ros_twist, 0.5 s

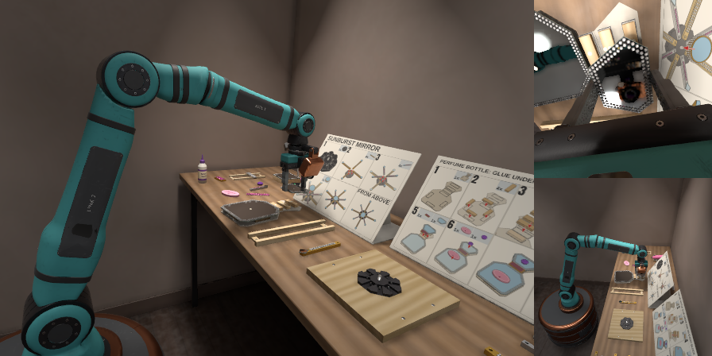R 792 -31 92, -1 0 -100, 100 -6 -1, 75. Base. Camera 68 -783 408, 60 76 -27, 79 -61 6

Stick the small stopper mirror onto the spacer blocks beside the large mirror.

twist: {linear: {x: 0.005, y: 0.026, z: -0.040}, angular: {x: 0.00, y: -0.01, z: 0.02}}
gripper: {position: 0.065}
cmd_vel: {linear: {x: 0.000, y: 0.000}, angular: {z: 0.000}}
